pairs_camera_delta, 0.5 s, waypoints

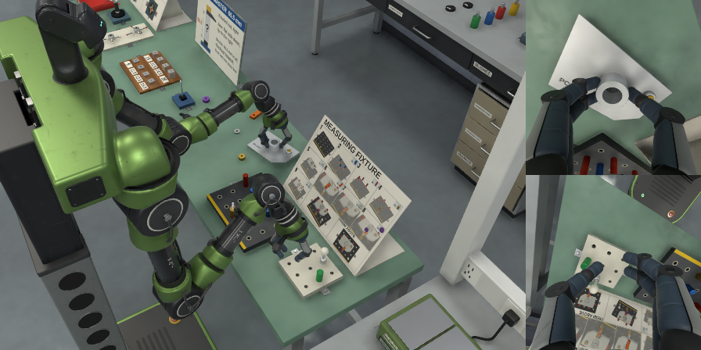R 76 219 1475, 0 70 72, -88 -34 33, 28, tips 0 -23 146, 12 22 146, -12 22 147. L 43 -115 1951, -1 69 72, 97 19 -17, 33, tips 0 25 145, 12 -25 147, -12 -24 146. Base. Camera 1367, 0 -69 -72

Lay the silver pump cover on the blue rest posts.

R: position x=+0 y=+0 z=+0 grip=-1 thumb thumb_x=+0 thumb_y=+0 thumb_z=+0 index index_x=+0 index_y=+0 index_z=+0 middle middle_x=+0 middle_y=+0 middle_z=+0 | L: position x=-5 y=-63 z=-101 rotation rx=+0.0 ry=+0.9 rz=+0.5 grip=-16 thumb thumb_x=+0 thumb_y=-30 thumb_z=-14 index index_x=+0 index_y=+27 index_z=-10 middle middle_x=+0 middle_y=+23 middle_z=-9 | base forward=+0 left=+0 turn_left=+0.0
